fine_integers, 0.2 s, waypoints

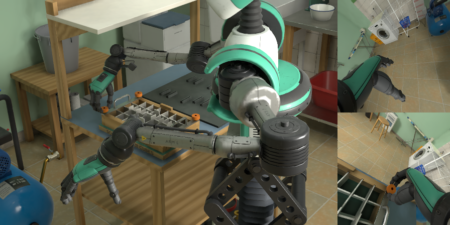R 586 -313 898, 0 -1 -100, 55 83 -1, 25, tips 16 26 125, 24 66 125, 7 66 126, -10 40 66, -22 39 59. L 337 450 1068, 0 0 -100, -100 0 0, 96, tips 15 12 123, 21 -106 124, 4 -106 125, -13 -107 122, -28 -104 102. Base. Camera -85 1411 1833, 21 -86 -47, -98 -22 -3
58630,-31287,89824,-9068,-30074,85,2534,1556,2579,12489,2379,6648,12520,653,6578,12555,-991,3999,6570,-2154,3860,5928,33744,44984,106823,-22217,22207,-45,9600,1508,1200,12308,2106,-10567,12423,400,-10621,12529,-1251,-10690,12154,-2811,-10441,10220,0,0,0

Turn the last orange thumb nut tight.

58523,-31246,89849,-15617,-27264,53,801,1561,3843,12192,2285,6231,12417,652,6209,12346,-992,4000,6272,-2054,3960,5726,33610,44920,106902,-22207,22200,-52,9600,1509,1201,12308,2106,-10567,12423,400,-10621,12530,-1251,-10689,12154,-2811,-10441,10220,0,0,0
